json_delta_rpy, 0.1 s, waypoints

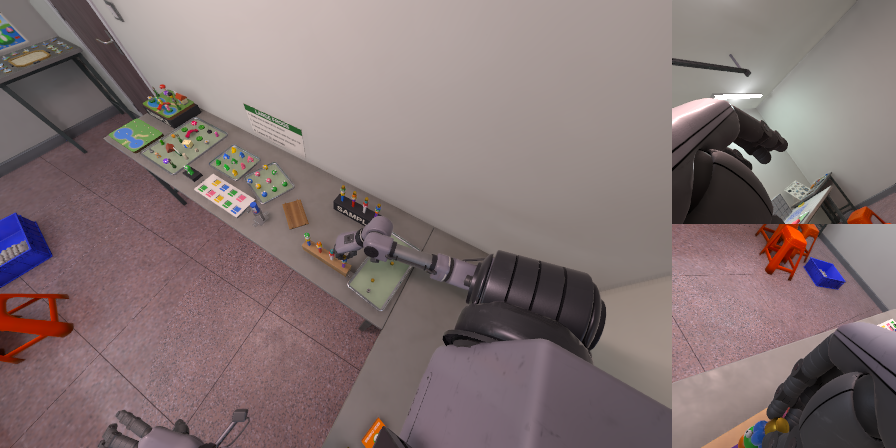R 346 -347 164, -1 0 -100, 86 51 -1, 8, tips 15 36 124, 22 59 125, 5 58 126, -12 42 57, -27 39 53. L 443 257 383, 75 26 -61, -59 -17 -79, 96, tips 15 12 123, 26 -105 124, 5 -106 125, -16 -106 122, -40 -102 103. Base. Camera 197 -56 983, 28 -42 -87, -83 -55 0

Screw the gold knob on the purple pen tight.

{"right": {"position": {"x": 1.1, "y": 1.0, "z": 0.1}, "rotation": {"roll": -0.1, "pitch": -0.5, "yaw": -39.9}, "grip": 0.00, "thumb": {"thumb_x": 2.3, "thumb_y": 13.1, "thumb_z": -4.9}, "index": {"index_x": -0.9, "index_y": -6.2, "index_z": -2.0}, "middle": {"middle_x": 0.0, "middle_y": -6.6, "middle_z": -3.4}, "ring": {"ring_x": 0.0, "ring_y": 1.0, "ring_z": -1.0}, "little": {"little_x": 0.0, "little_y": 1.0, "little_z": -2.0}}, "left": {"position": {"x": 0.3, "y": 0.3, "z": 0.4}, "rotation": {"roll": -0.2, "pitch": 0.4, "yaw": 0.0}}, "base": {"forward": -0.2, "left": -0.2, "turn_left": 0.0}}
